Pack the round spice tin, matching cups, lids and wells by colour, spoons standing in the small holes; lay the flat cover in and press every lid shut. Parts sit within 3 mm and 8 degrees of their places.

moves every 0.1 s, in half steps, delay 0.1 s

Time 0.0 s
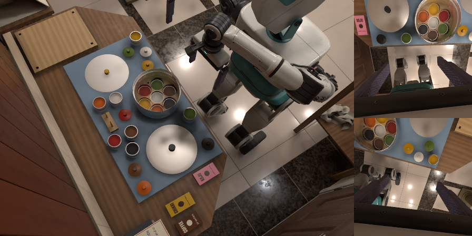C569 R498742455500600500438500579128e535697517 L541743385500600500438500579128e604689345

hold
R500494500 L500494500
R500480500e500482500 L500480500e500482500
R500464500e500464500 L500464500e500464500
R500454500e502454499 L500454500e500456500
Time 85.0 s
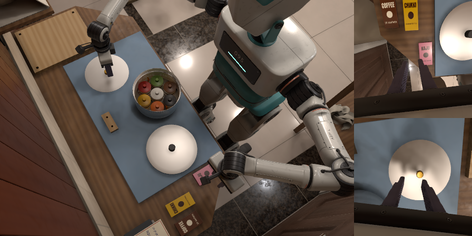C569 R442803421501600500466501594046e483726483 L555780294500600500443500582028e629704284

R485518510501488502500
hold
hold
hold
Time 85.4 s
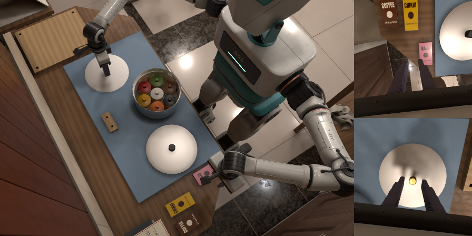C569 R439806423501600500458500591046e483727483 L555780294500600500443500582028e629704284

R503522500498500501500
R503540500498500501460
R504532502500500500460
R500510500500500500460
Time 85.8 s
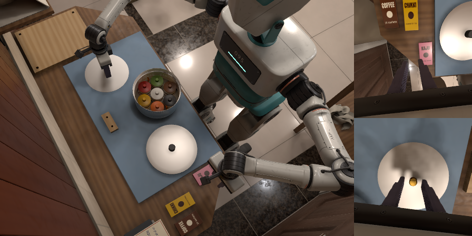C569 R440811423500600500458500591046e483729483 L555780294500600500443500582028e629704284

hold
hold
hold
hold
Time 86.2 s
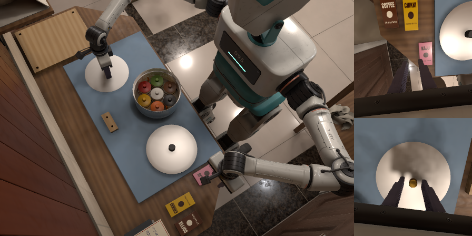C569 R440812423500600499458501591042e483729483 L555780294500600500443500582028e629704284

R500500500500500500460
R500500500500500500479
hold
R502494499
R503464497500498500500
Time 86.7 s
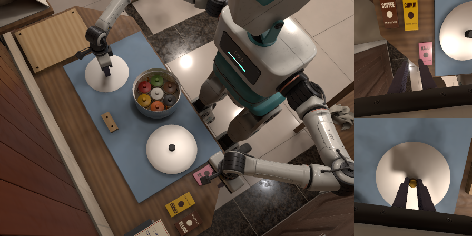C569 R440812423500600500458500591021e483729483 L555780294500600500443500582028e629704284

R506432498500494500500
R519410494500492500500
R532406485500494500500e504462505
R551418476502494499500
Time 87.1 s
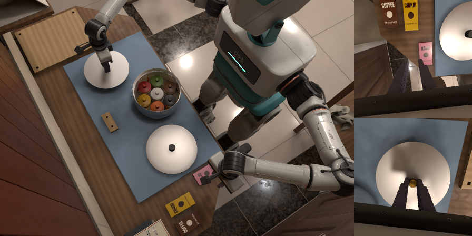C569 R443796421500600499455501589021e484723485 L555780294500600500443500582028e629704284

R567434470502492499500
R582456466500492500500
R590474460500492500500
R593490458500492497500
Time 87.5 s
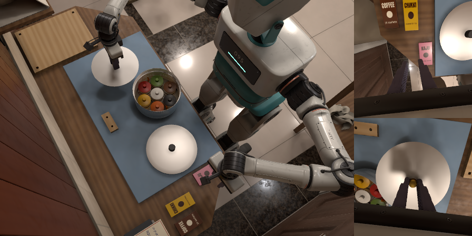C569 R458784415499600500450500587021e484719485 L555780294500600500443500582028e629704284

R595502456500494497500
R596510458500494497500
R592510459499492498500e491492468
R576508465499494498500e492490470
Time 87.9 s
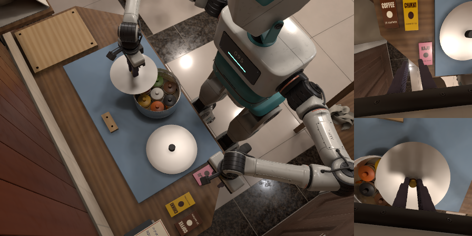C569 R479784405500600500445500584021e482718479 L555780294500600500443500582028e629704284

R557504474499496498500e494490476
R532502488e497498484
hold
R500500500
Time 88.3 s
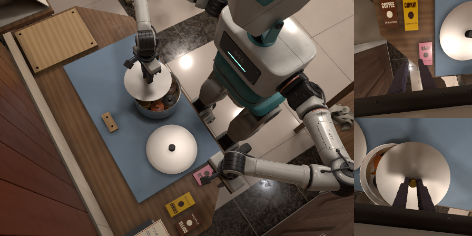C569 R489785401500600500443500582021e482717476 L555780294500600500443500582028e629704284

hold
R503500497
R523502480
R541502462
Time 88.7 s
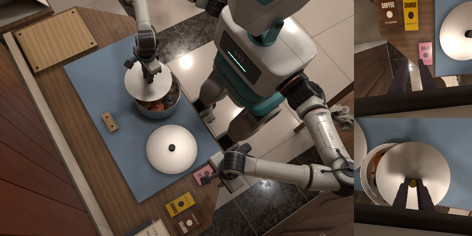C569 R489786400500600499443501582021e481717474 L555780294500600500443500582028e629704284

R542504460
R533508468
R520510483
R508510493
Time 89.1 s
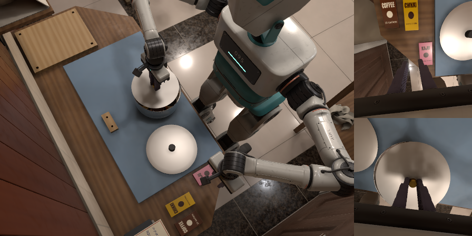C569 R497787392500600500443500582021e480716465 L555780294500600500443500582028e629704284

R502516499
R500522500
R500524500
R500524500
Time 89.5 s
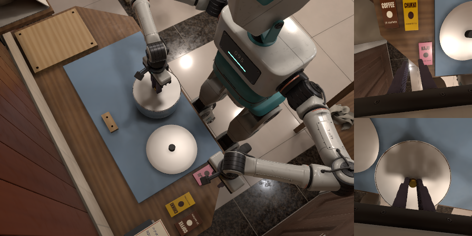C569 R498791392500600500443500582021e479719465 L555780294500600500443500582028e629704284

R500518500
R500512500
hold
hold
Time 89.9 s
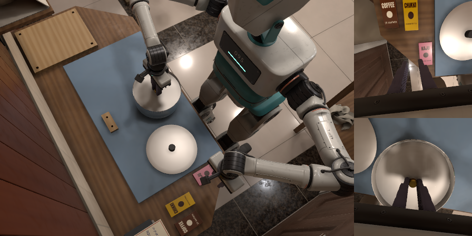C569 R498794392500600499443501582021e479720465 L555780294500600500443500582028e629704284

hold
hold
R500504500500500500521
Re502492499
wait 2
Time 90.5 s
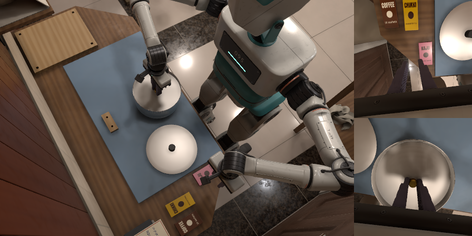C569 R498794392500600499443501582027e479719465 L555780294500600500443500582028e629704284

hold
hold
R501496502
R501468502
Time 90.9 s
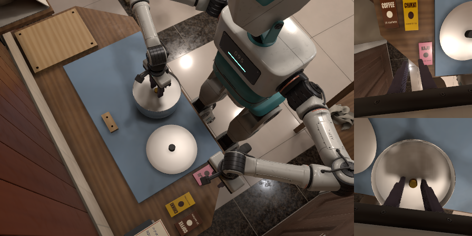C569 R498794392500600500443500582042e479719464 L555780294500600500443500582028e629704284

R500440494500500500510
R508438469
R516454443
R521478421
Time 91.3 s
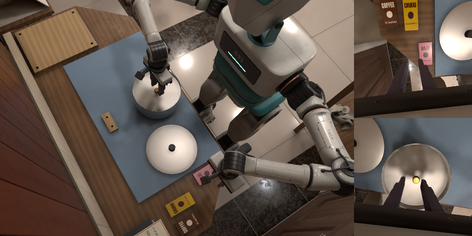C569 R500783386500600500443500582052e480713458 L555780294500600500443500582028e629704284

R524498409
R526512408
R527518410e519498406
R527522410e523504411
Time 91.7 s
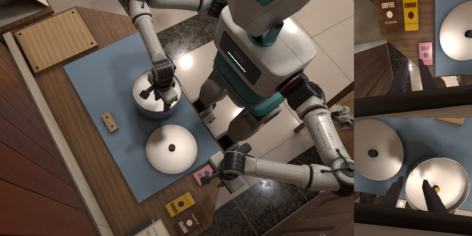C569 R505784366500600501443500582052e482713437 L555780294500600500443500582028e629704284

R524526409e527514412
R524534412
R524540415
R522546419
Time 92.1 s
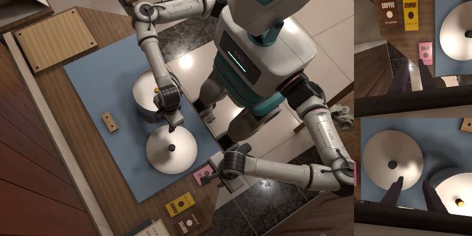C569 R511791347500600501443500582052e489717418 L555780294500600500443500582028e629704284

R520550423
R515546439
R511536455
R503520476
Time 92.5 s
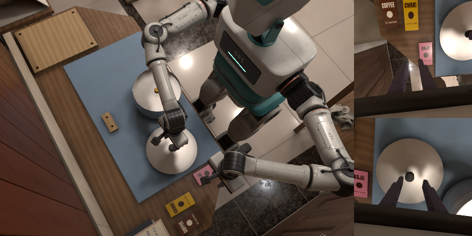C569 R514800333500600500443500582052e497724406 L555780294500600500443500582028e629704284

hold
hold
R500500500
R500506500
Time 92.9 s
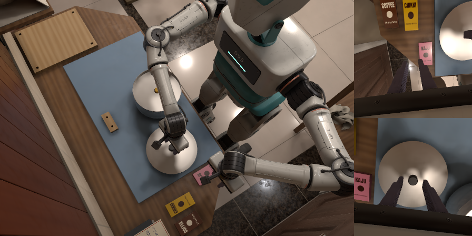C569 R514801332500600500443500582052e497724405 L555780294500600500443500582028e629704284

R501530502
R503552503
R503540503
hold
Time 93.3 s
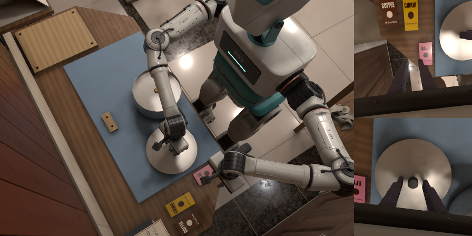C569 R515809333500600500443500582052e497728405 L555780294500600500443500582028e629704284

hold
R499498498500500500460
R499500498500500500460
R500500500500498500460
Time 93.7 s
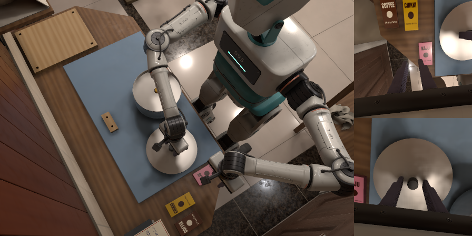C569 R515809333500600500443500582052e497728405 L555780294500600500443500582028e629704284

hold
R500500500500500500460
hold
R500494500
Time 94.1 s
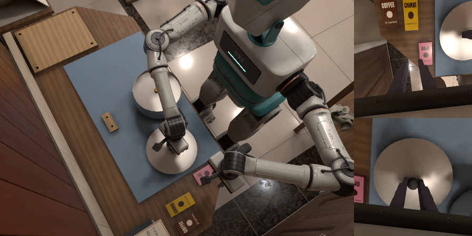C569 R515809333500600500443500582027e497728405 L555780294500600500443500582028e629704284

R500464500
R500430500
R498408504
R495400512
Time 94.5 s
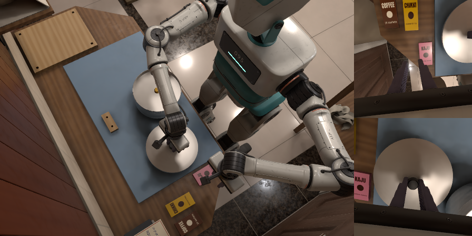C569 R515796333500600499443500582027e497722406 L555780294500600500443500582028e629704284

R486408536
R476426561
R468452582
R464474593e458474585
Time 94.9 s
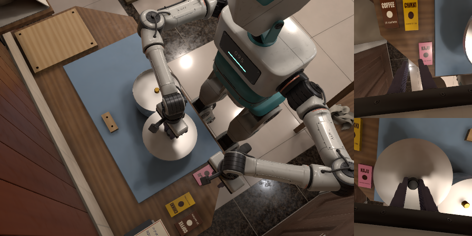C569 R510780345500600499443501582027e490713418 L555780294500600500443500582028e629704284

R463490597e460486591
R461498598e464498593
R460506599
R461510598
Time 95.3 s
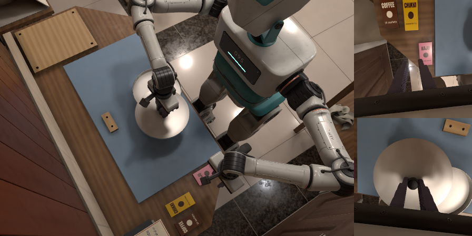C569 R502779366500600499443501582027e482712440 L555780294500600500443500582028e629704284

R461512598
R461512598
R463512597
R463512594e507508595
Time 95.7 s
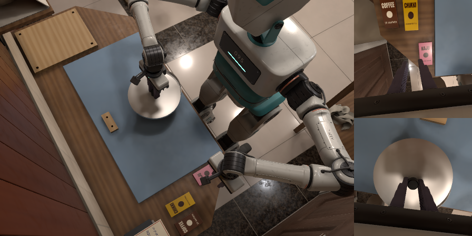C569 R493782388500600499443501582027e480715462 L555780294500600500443500582028e629704284

R468508579
R478502557
R490500531
hold
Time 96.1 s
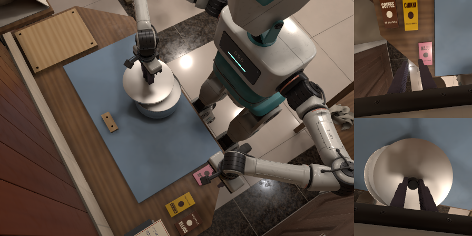C569 R489783401500600499443501582027e482717476 L555780294500600500443500582028e629704284

hold
hold
R521500482
R542502463
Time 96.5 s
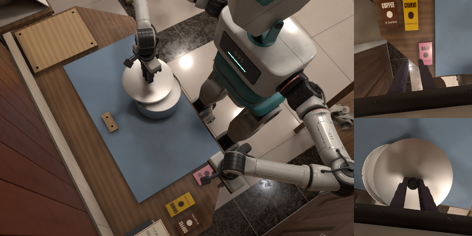C569 R490783399500600499443501582027e481716474 L555780294500600500443500582028e629704284

R547506459501500502500
R536508468
R521512482
R508514493499500498500
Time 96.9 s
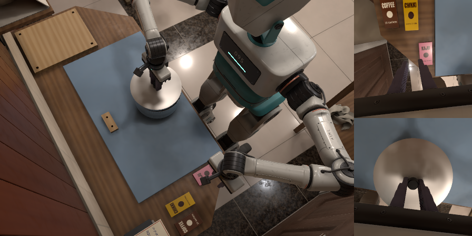C569 R498785392499600500443499582027e480716465 L555780294500600500443500582028e629704284

R502516499
R500518500
R500520500
R500522500
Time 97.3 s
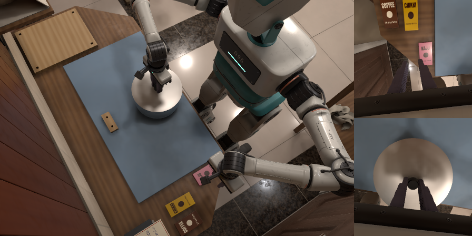C569 R498789392500600500443500582027e479718465 L555780294500600500443500582028e629704284

R500528500
R500534500
R498536501
hold
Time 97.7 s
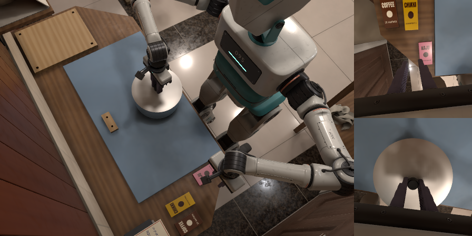C569 R498789392499600500443500582027e479718465 L556780294500600500443500582028e629704284

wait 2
R500522500
R500508500e500494500
R500500500
R500496500
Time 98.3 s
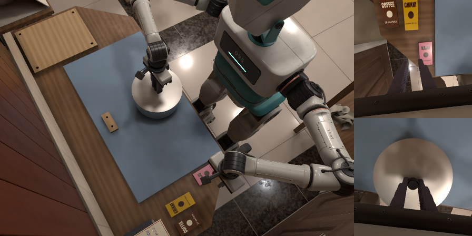C569 R498789392499600500443500582027e479717465 L555780294500600500443500582028e629704284

hold
R499494498
hold
hold
R500498500
R500500500500500500523
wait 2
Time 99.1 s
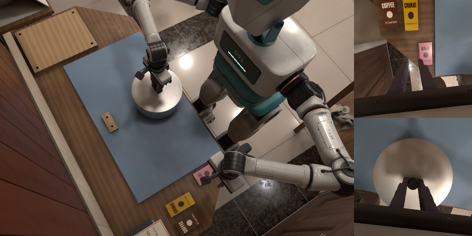C569 R498789392500600500443500582027e479717465 L555780294500600500443500582028e629704284

hold
hold
hold
R500496500
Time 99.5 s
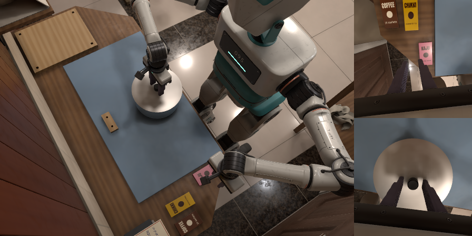C569 R498789392500600500443500582050e479717465 L555780294500600500443500582028e629704284

R500470500
R497442503
R479442518500504500500
R457458535500508500500
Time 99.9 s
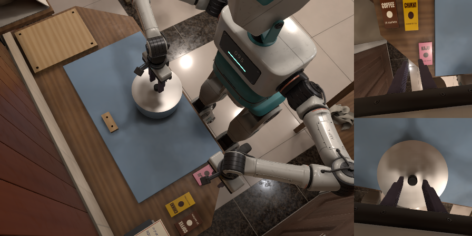C569 R496779394499600500444500583050e480714467 L555780294500600500443500582028e629704284

R440484550502510499500
R433504557502510499500
R430516559500512500500e516512561
R431516558501512502500
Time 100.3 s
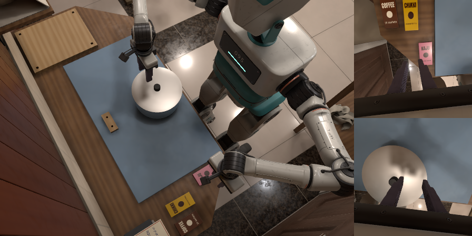C569 R482779405500600500451501587050e483716481 L555780294500600500443500582028e629704284

R440510547501508502500
R457508535500506500500
R477504520
R492500507
